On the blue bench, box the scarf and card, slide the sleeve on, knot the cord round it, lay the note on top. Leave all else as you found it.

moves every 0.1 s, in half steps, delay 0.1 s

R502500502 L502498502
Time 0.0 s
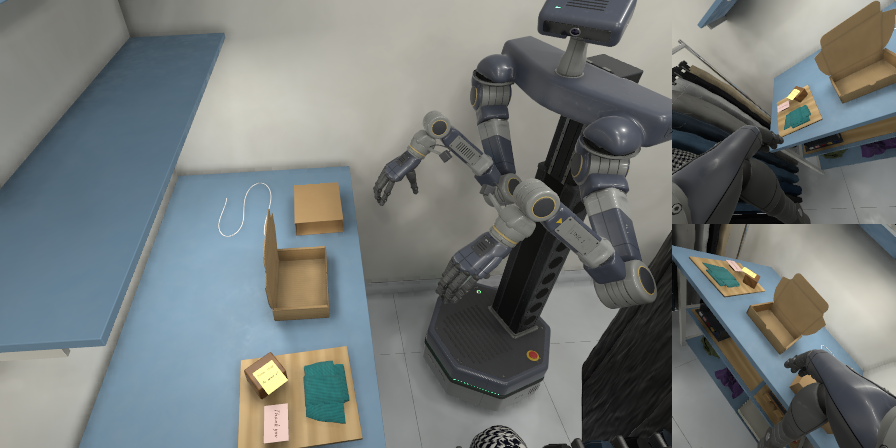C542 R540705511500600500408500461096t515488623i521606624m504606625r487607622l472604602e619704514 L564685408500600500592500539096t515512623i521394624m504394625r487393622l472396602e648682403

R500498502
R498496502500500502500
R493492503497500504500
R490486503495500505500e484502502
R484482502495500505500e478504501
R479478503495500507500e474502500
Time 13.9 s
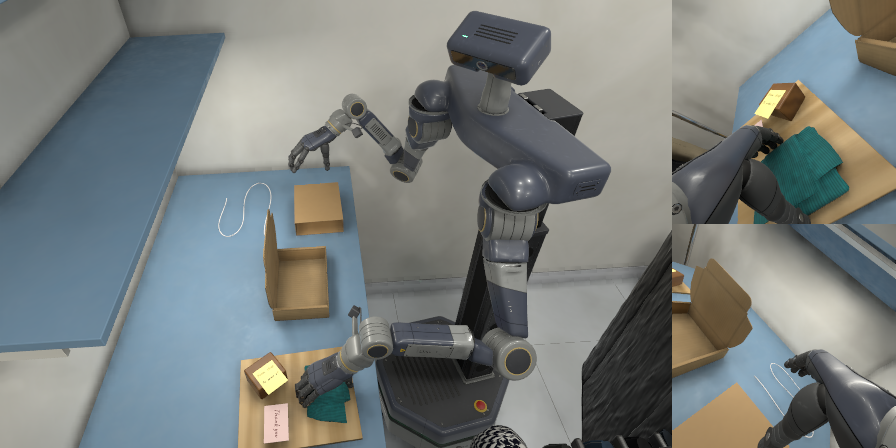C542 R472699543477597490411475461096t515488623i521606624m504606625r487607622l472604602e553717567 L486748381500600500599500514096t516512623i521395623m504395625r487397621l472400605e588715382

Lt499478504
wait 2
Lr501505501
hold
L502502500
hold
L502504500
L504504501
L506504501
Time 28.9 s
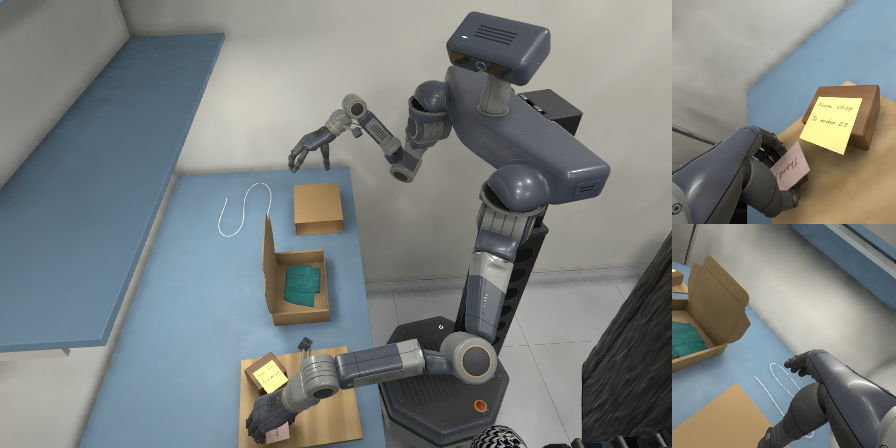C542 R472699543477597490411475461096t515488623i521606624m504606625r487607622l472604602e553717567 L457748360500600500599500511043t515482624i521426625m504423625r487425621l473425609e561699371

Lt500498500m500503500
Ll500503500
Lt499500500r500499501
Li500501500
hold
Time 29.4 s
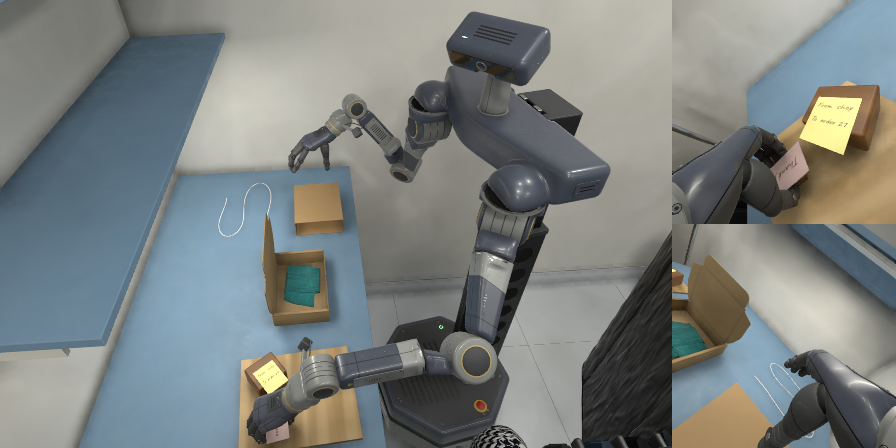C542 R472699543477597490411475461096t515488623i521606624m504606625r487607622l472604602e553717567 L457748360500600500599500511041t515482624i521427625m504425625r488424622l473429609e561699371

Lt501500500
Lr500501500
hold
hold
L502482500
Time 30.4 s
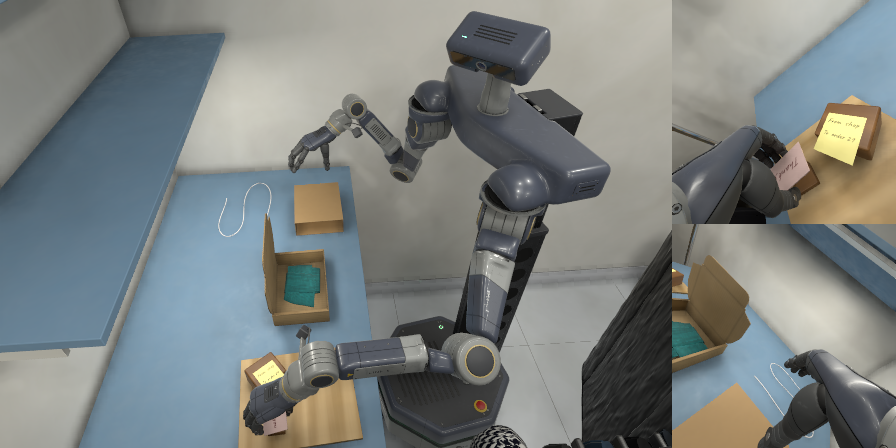C542 R472699543477597490411475461096t515488623i521606624m504606625r487607622l472604602e553717567 L458734360499600500599501511042t516483624i521427626m504426625r488425622l473429609e561695368

L520456555
L529482581
L533498594500502500500
L533500594t501500500e514522512
L533502592e508518511
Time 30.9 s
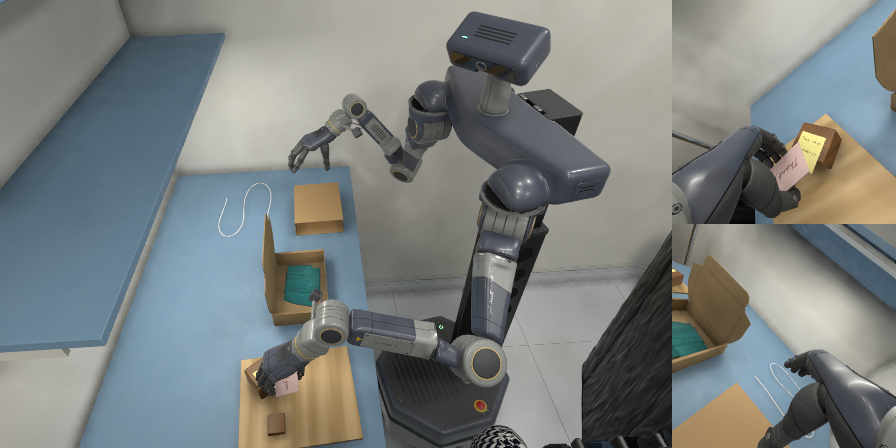C542 R472699543477597490411475461096t515488623i521606624m504606625r487607622l472604602e553717567 L464726379499600500599501510042t515483624i521427626m504426625r488426622l473429609e564697368

L533502592r500501500
L531502593502502498500
L527500595t500499500
L521502596500502500500
L513502597e469508522
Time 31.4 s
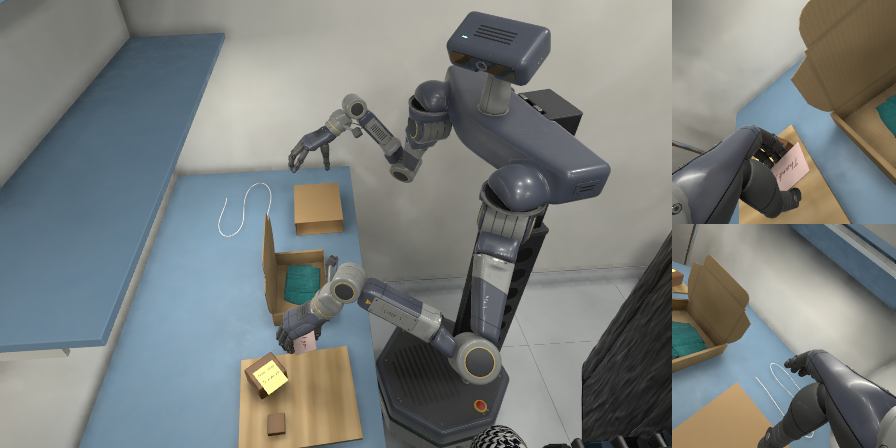C542 R472699543477597490411475461096t515488623i521606624m504606625r487607622l472604602e553717567 L472727405500600500600500509043t516484624i521427626m504426625r488426622l473429609e565703373

L504502598e456500522
L496502596e447498529
L490504598e440498536
L488504595e438494540
L487502595e437492544
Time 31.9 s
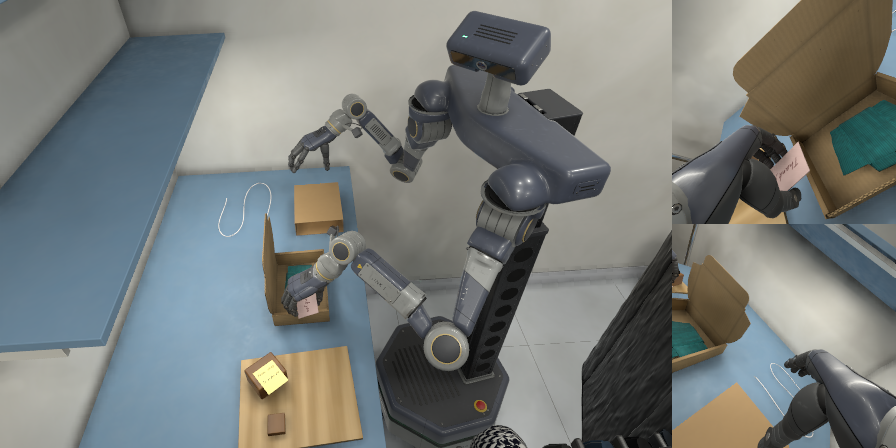C542 R472700543477597490411475461096t515488623i521606624m504606625r487607622l472604602e553717567 L471728432500600500600500509043t516484624i521427626m504426625r488426622l473429609e553704381

L487502595e438490550
L487504595e442488554
L487510589e452490554
L491534563e476502541
L495558536
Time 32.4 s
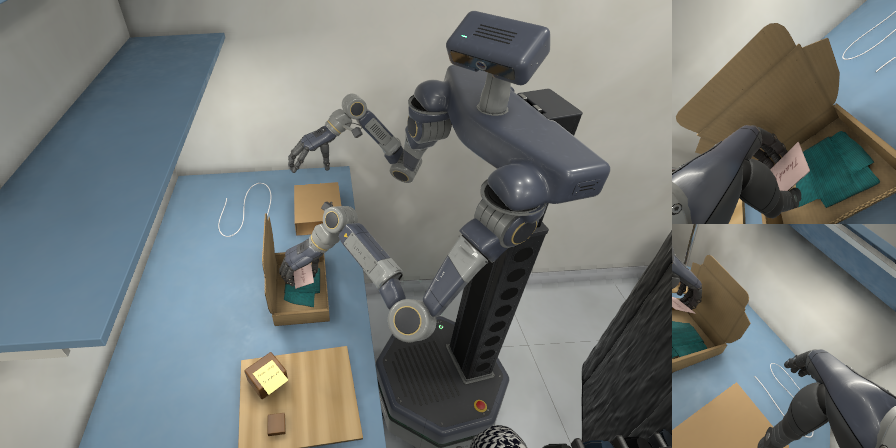C542 R472700543477597490411475461096t515488623i521606624m504606625r487607622l472604602e553717567 L467731458500600500600500509043t516484624i521427626m504426625r488426622l473429609e536701395

L498564514t499499500
L500556502
L502542498
L502528498
L502512498t500499500
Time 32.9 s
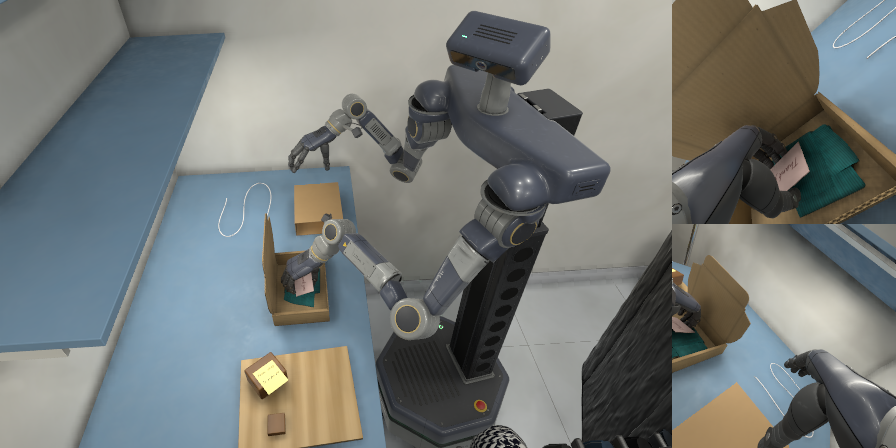C542 R472700543477597490411475461096t515488623i521606624m504606625r487607622l472604602e553717567 L466745461500600500600500509042t515484624i521427626m504426625r488426622l473429609e539706400

hold
hold
L503502496
L503498496t500499500
L502496498t500501500i500499500m500499500r500499500l500499500
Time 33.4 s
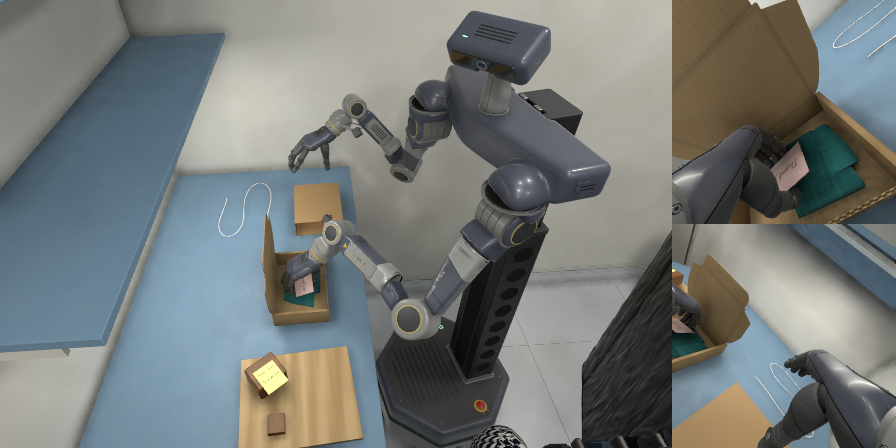C542 R472700543477597490411475461096t515488623i521606624m504606625r487607622l472604602e553717567 L466746461499600500600501509042t515484624i521427625m504426625r488426622l473429609e539706400

Lt500502500i500497500m500497500r500497500l500497500
Lt500504500i500496500m500496500r500496500l500496500
Lt500505500i500495500m500495500r500495500l500495500
L502496498t500511500i500487500m500489500r500487500l500483500
L502494498t500508500m500490500l500486500
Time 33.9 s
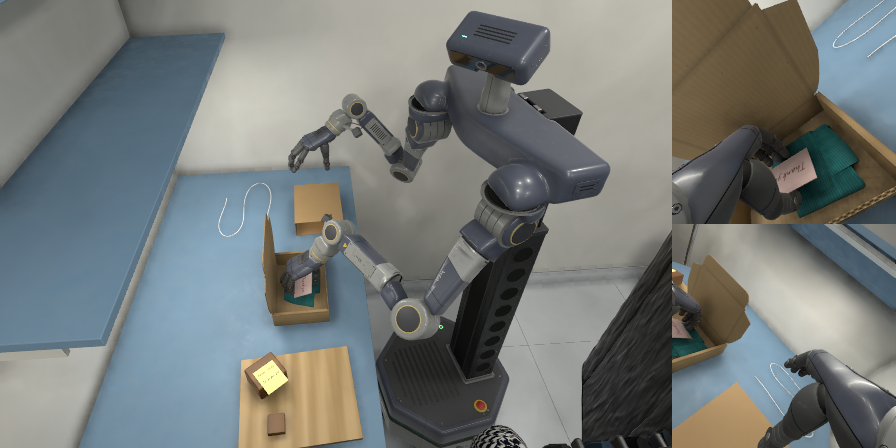C542 R472700543477597490411474461096t515488623i521606624m504606625r487607622l472604602e553717567 L466745461500600500600500509052t515488624i521422626m504421625r488421622l473424609e539706400

L502490498
L502486498l500498500
L502478498l500498500e491488495
L502476498
L502484498
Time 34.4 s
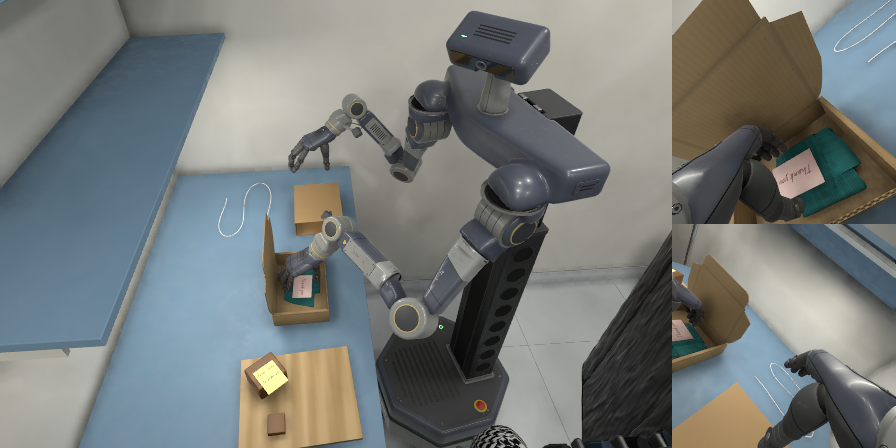C542 R472700543477597490411475461096t515488623i521606624m504606625r487607622l472604602e553717567 L466741461499600500600501509068t515495624i521412626m504412625r488411622l473410609e538705399

hold
hold
hold
R494498485497492504500t500508501i500492501m500492500r500492500l500494503 L505478493t500490500i500508500m500508500r500507500l500509500
R482500467495480507500t500512501i500488501m500488500r500488500l500491505 L508454483500502500500t500486500i500511500m500512500r500511500l500513500
R471500449492470511500t500511501i500487501m500488500r500488500 L510430471502504502500t500487500i500511500m500512500r500511500l499512500
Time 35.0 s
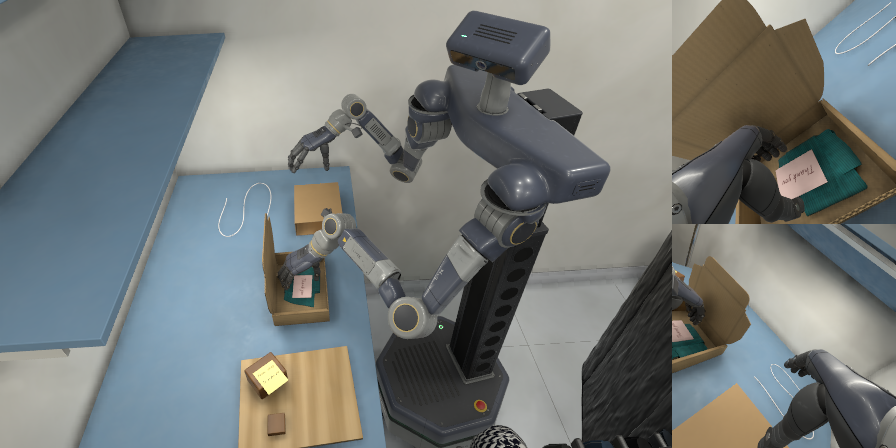C542 R471699542476596489413473459096t515489624i521604625m504605625r488605622l472603603e553717567 L467738461500600500600500509065t515494624i521413626m504413625r488412622l473412609e537703398

R463500436490462515500t500512500i500489500m500488500r500488500l501494503 L508416461503510507500t500489500i500512500m500512500r500512500l499511500e502478460
R459500432488458514500t500512500i500489500m500488500r500488500l501492503 L498426441506532515500t500491500i500512500m500511500r500512500l500505500e534486432
R459500432488458514500t500512500i500489500m500488500r500488500l501490502 L489440424510552526500t500492500i500506500m500505500r500506499l500505500e575502416
R459498432488460516500t500512500i500489500m500488500r500488500l500489501 L484450417514560532500t500498500i500505500m500504500r500505499l500504500e592504418
R461500434488462516500t500511500i500488500m500488500r500488500l500488500 L484454417514560532500t500498500
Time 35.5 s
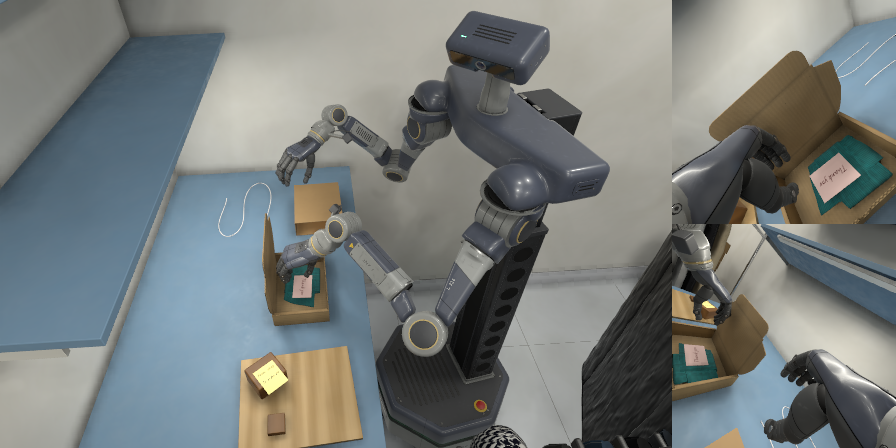C542 R460700525472591470436459435060t515509624i521584626m504585625r488585622l473589609e545716567 L466719448489599506598512486029t515476624i521432626m504432625r488431622l473428609e545701384

R464500442490462515500t500510500i500488500m500488500r500488500l500488500 L483456421514556530500
R465502449490464515500t500509500i500492500m500489500r500490500l500488500 L480460428512552528500t501490498i500506498m500503499
R470502455491466519500t500508500i500494500m500495500r500495500l500495500 L480462430510550528500t500499500i500501500m500501500
R480506467496466526500t500503500m500496500r500497500l500495500 L481464433512550528500i500499500
R489508476502464531500t500503500 L483464435512552530500t500503501
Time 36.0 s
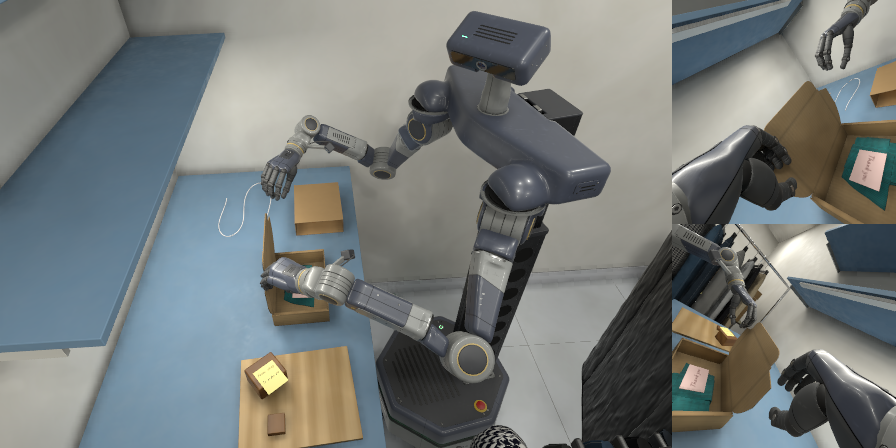C542 R450700508473583451469445422030t515524625i521569626m504568625r488568622l473571609e533712565 L459708427470591529571541443019t515469623i521437625m504435625r488433621l472431609e560697371

R498510486505462537500t500504499i500496499m500497499 L489470448505554537500
R503512496506462543500t500501500i500499500m500499500 L493482463496556544500
R506514501508462546500t500501500e486490502 L499498480487554549500
R508514503508462546500m500501500e483488504 L505512495483550552500
R508514503507462548500e482488501 L508518501480548554500
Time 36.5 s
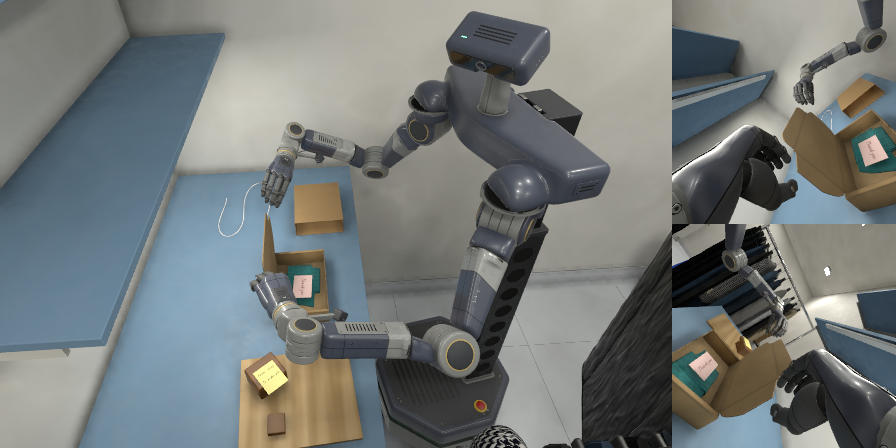C542 R448703504463574444519447418024t515527624i521566626m504566625r488567622l473569609e527710564 L456701415459578548516557420023t515472624i521434625m504434625r488433621l472431609e551695374

R506514501507462548500 L508518501478546555500
R506516501510462546500 L508518499480546556500
R506514503508462546500 L506518499480548554500
R504514503508462546500 L506518501478548553500
R504514503508462546500 L504518499478546553500e469468508
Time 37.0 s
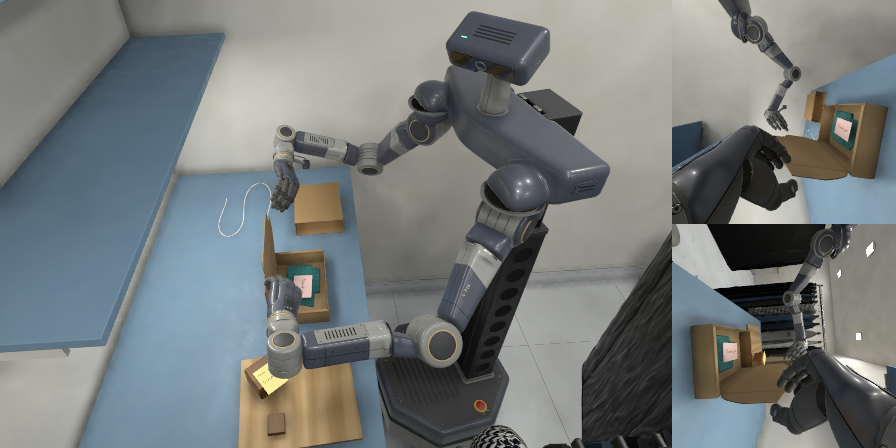C542 R449707504456560433567472431024t515527624i521566626m504566625r488567622l473569609e522706564 L457706415446562557453533418023t515472624i521434625m504434625r488433621l472431609e543691377

R504512501507468539500 L504516499484538544500e475472505
R504508501506478529500 L504510501489528533500
R504504501504488517500 L504504501493516519500
hold
hold
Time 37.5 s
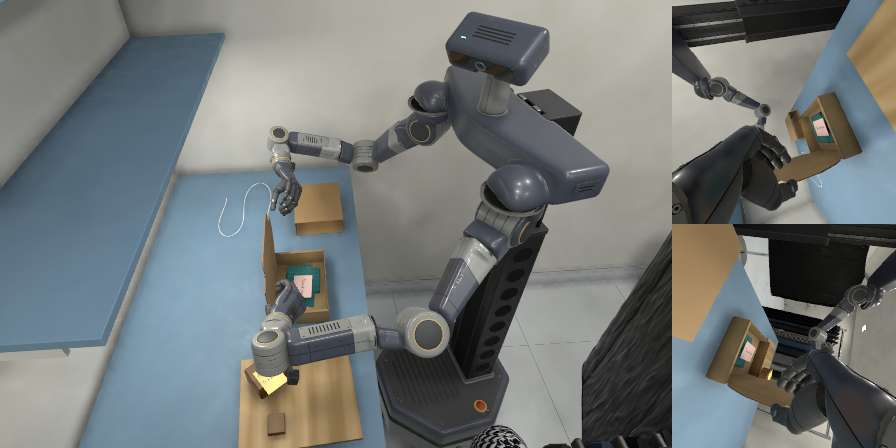C542 R449710504456550425586500450024t515527624i521566626m504566625r488567622l473569609e518704564 L457709415444550567424501436023t515472624i521434625m504434625r488433621l472431609e537686378

R492508483 L490508517
R482518467 L475518535
R477522460 L470522542
R479518465e478488485 L472518538
R489510478 L487510522
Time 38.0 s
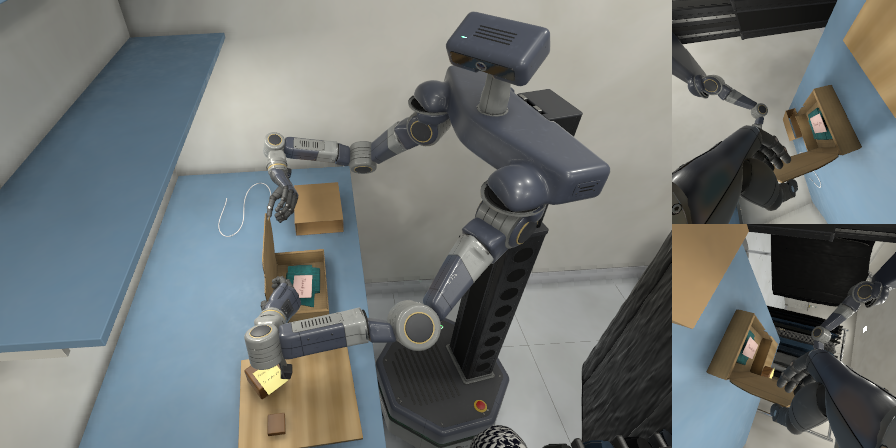C542 R446713499457550425587500450024t515527624i521566626m504566625r488567622l473569609e515703561 L452713421444550567423500436023t515472624i521434625m504434625r488433621l472431609e533685383

L499502506498500502500
hold
hold
L504498501
hold
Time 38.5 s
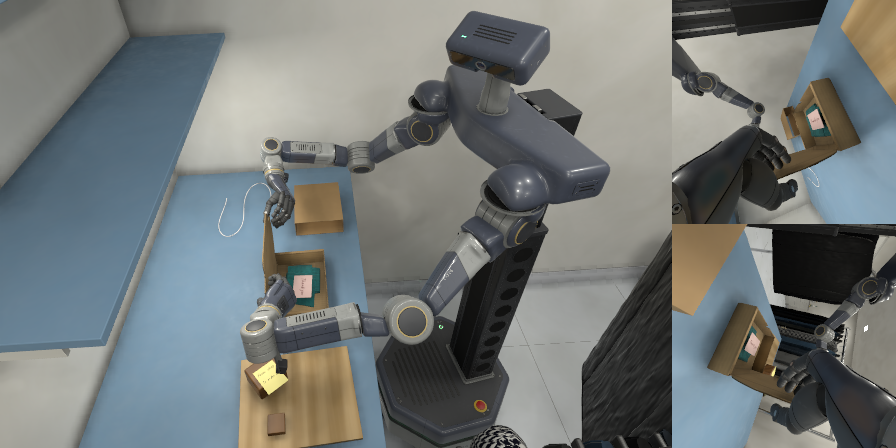C542 R444714496456550425586500450024t515527624i521566626m504566625r488567622l473569609e514702560 L450714424444550566423499436023t515472624i521434625m504434625r488433621l472431609e531684385

Rt500505500i500494500m500496500r500495500l500495500 Lt500495500i500505500m500505500r500504500l500505500
hold
Rt500505500i500494500m500496500r500495500l500495500 Li500505500m500505500r500504500l500505500
Rt500504500i500494500m500496500r500495500l500495500 Lt500496500i500505500m500505500r500504500l500505500
Rt500504500i500494500m500496500r500495500l500495500 Lt500496500i500505500m500505500r500504500l500505500
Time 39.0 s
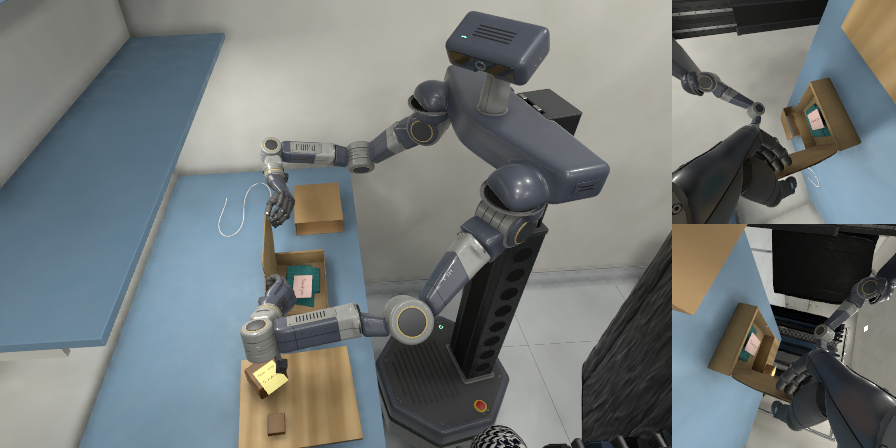C542 R444714496456550425586500450015t515532624i521560626m504563625r488562622l473564609e514702560 L450714424444550566423499436014t515468624i521439625m504439625r488436621l472436609e531684385

Rt500504500i500493499m500496500r500494500l500495500 Li500505500m500505500r500504500l500505500
Rt500499500i500493499m500495500r500499499l500495500 Lt500501500i500506500m500501500r500504500l500505500
Rt500500499m500495500r500500499l500495500 Li500505500r500504500l500505500
Rm500495500l500495500 Lt500498500m500502499r500506500l500506500
Rt500502500i500501500m500501500l500495500 Lt500492498i500502499m500503499r500501500
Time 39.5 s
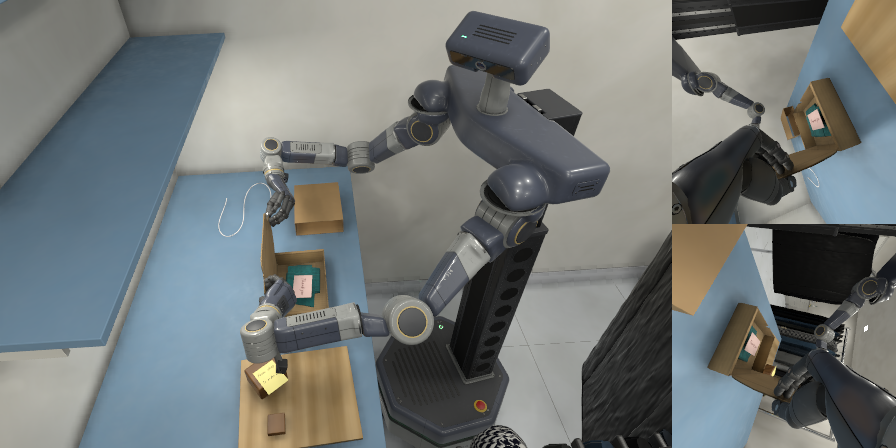C542 R444714496456550425586500450006t515533625i521551625m504556625r487559621l472556609e514702560 L450714424444550566423499436008t515467625i521446626m504442626r488442622l472444609e531684385

Rt501508498i500499499m500500499l500496500 Lt501486496i499503497m501505498r500502499
Rt501510498i500497499m500499499r500499500 Lt501484494i499504497r500503499
Rt501507498i500498499 Lt501486495m501505498r500503499
Rt500507498i499497499m500497499 Lt501488496i500505499m500506498l500501500
Rt500508497i499496498r500499500 Lr500503499
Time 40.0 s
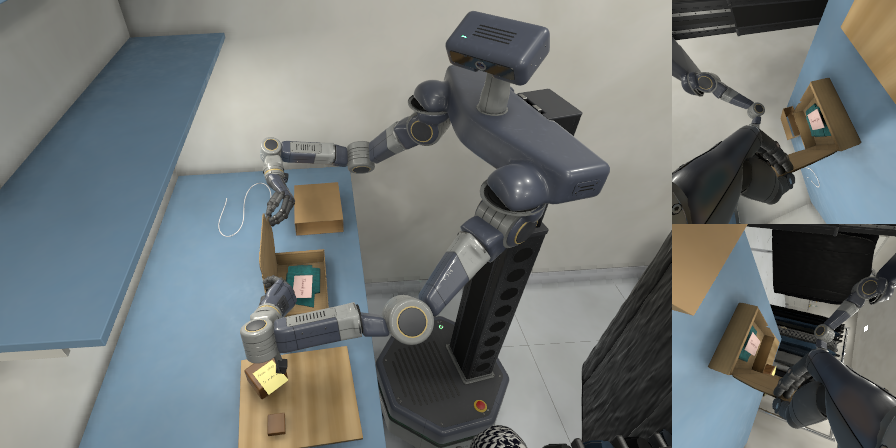C542 R444714496456550425586500450003t515535624i521550625m504556625r487559621l472551609e514702560 L450714424444550566423499436002t515463623i520448624m504444625r487443622l472448609e531684385

Rt500509497m500496498 Li500505498
Ri500495498
Rr500499500
Rt501510497
hold
R510498497500504500500r500498499 L510498503502496500500
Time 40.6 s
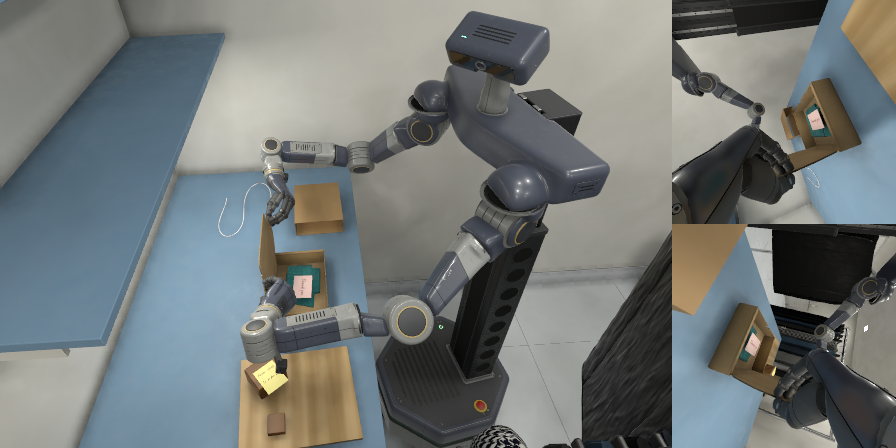C542 R444714496457550425586500450002t515536624i521550624m504556625r487558622l472551609e514702560 L450714424444550566423499436001t515463624i521449624m504445625r487444622l473449609e531684385

R525498493500508500500i499495498m501496498 L523500509502490500500
R532498488500520500500t501512496 L530500514500478500500
R529500484500536500500t501513496i499494498 L526500518500464500500e574562476
R523500481500544500500t501514495i500495498r501500500 L521500521500456500500i500502499m500503498r501502499
R519500478500548500500 L517500525502454500500
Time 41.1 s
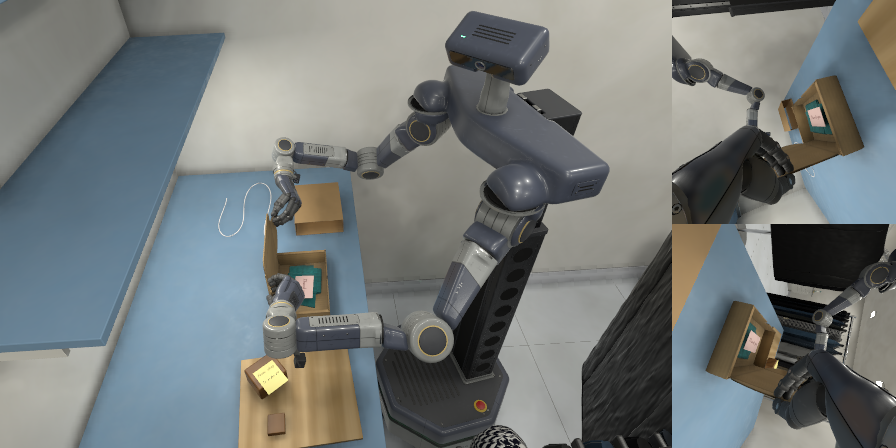C542 R448715495445550433577500436002t515535624i520548624m505554624r487556621l472551609e524710561 L454714425434550556435499424000t515464624i521450623m504447625r487445621l473449609e544695380

R517500478500548500500 L512500526502452500500t500487496
R516500476500548500500 L510500526502452500500
R514500476498548500500i499496499 L510500526502452500500r500499500e554540518
R512500475498548500500 L509500525502452500500i500504499
R510500475500548500500 L507500525502452500500t500489497
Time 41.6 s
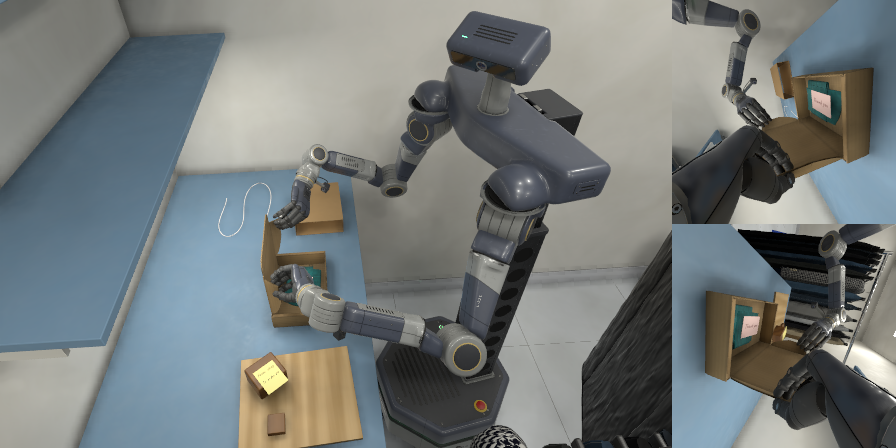C542 R451714491421550465541500409002t515535624i521549624m505554624r488557621l472551609e542722551 L456714429416550521476499403000t515462624i521449624m504448624r488446620l473449609e562710382

R509500477500548500500 L504500527500452500500i499505498
R507500477500548500500t502514496i500495498 L502500527500454500500
R503500476500548500500 L500500528502454500500m500501500
R501500476500548502500 L498498526502452500500
R501500476500548502500 L496498526500452502500t501489496
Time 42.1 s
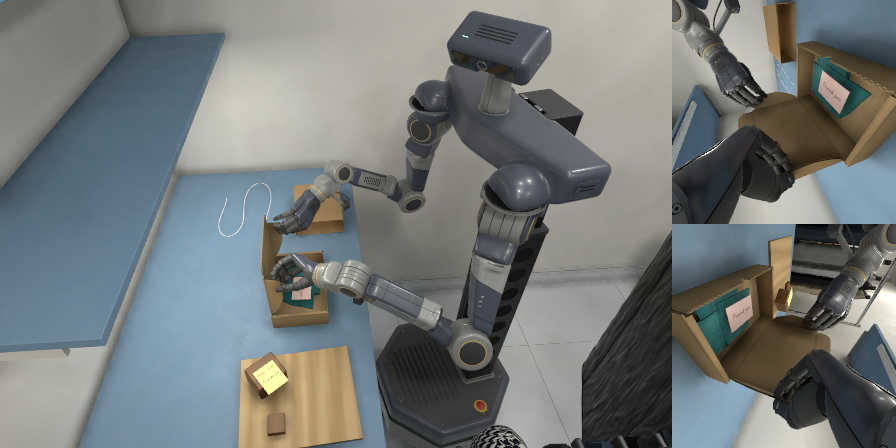C542 R452714487414551504496501400001t515535624i521548625m505554624r488557621l472551609e553727538 L457714434415550482521500402000t515462624i520448624m504448624r488445621l473449609e568718392

R499500476500548500500 L494500525500452502500
R495500477500548500500 L492500525500452500500
R493500479498542502500 L493500523500456500500i500506498
R494500483498532502500i499494497m499499500 L493498519500466502500
R498498488500520502500 L498498514500480502500
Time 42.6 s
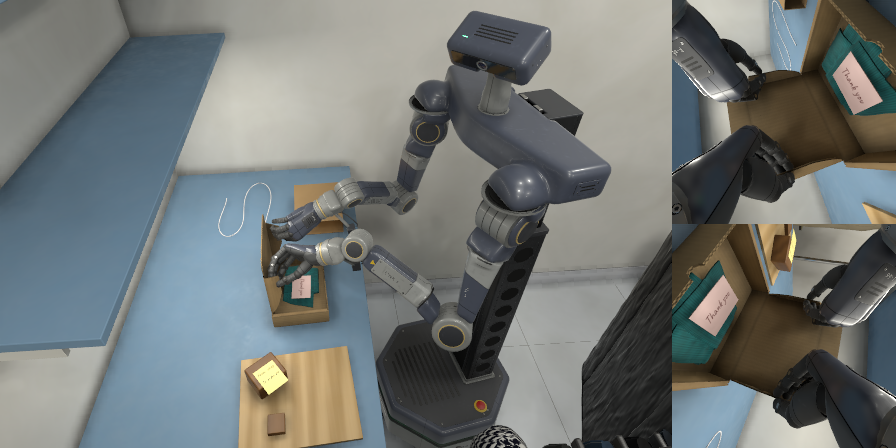C542 R451714483423550540454500411000t515536624i521549625m505554624r488557621l472551609e544726536 L455714438431550447561500421000t515462624i520448624m504447624r488445621l473449609e562722406

R501498494500510502500 L501496508500492500500
R504498499500500500500 L504498503500500500500
R507498505500492500500 L508500497500508500500t500488496i500507498m500503499l500501500
R510500512500478500500e534508515 L511500492500522500500
R512502518500458498500e556512516 L512500486500540500500
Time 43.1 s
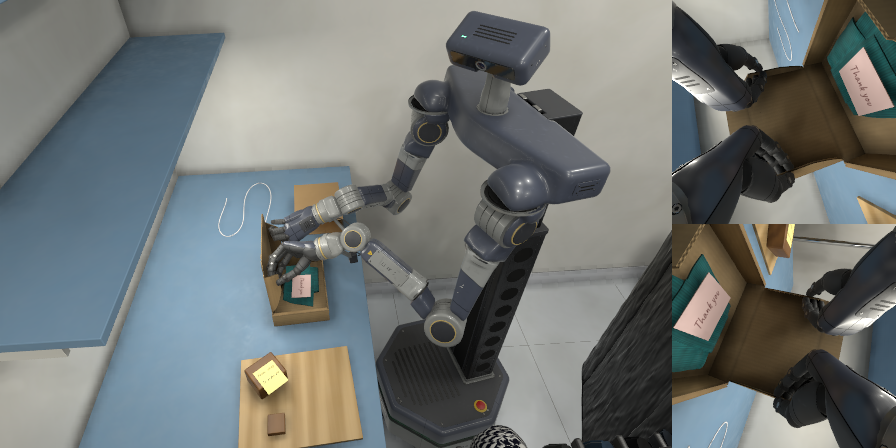C542 R451714482426550545448500415000t515537624i520550625m504554625r488557621l472551609e541726535 L455714439435550443566500425000t515462624i521449625m504447625r488445621l472449609e560722408

R509500521500448498500i500491497m501498500l500499500 L513500480498550500500
R505500521500448500500 L511498477500552500500
R504498517500458502500 L507498481500542500500
R503498508 L503500490500522500500
R502500502500494500500
